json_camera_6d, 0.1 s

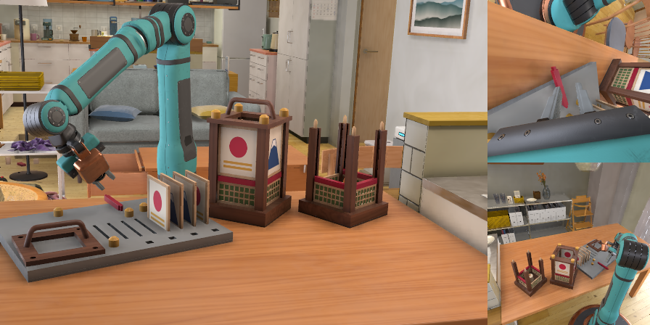R -359 46 1583, 51 67 54, 66 -70 25, 27. Camera 519, 3 -97 -24
{"arm": {"position": [-0.359, 0.046, 1.583], "rotation": [-0.550, -0.227, 0.804, 0.663, -0.704, 0.255], "gripper": 0.027}}

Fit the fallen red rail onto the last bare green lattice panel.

{"arm": {"position": [-0.349, 0.050, 1.576], "rotation": [-0.548, -0.220, 0.807, 0.751, -0.555, 0.359], "gripper": 0.024}}
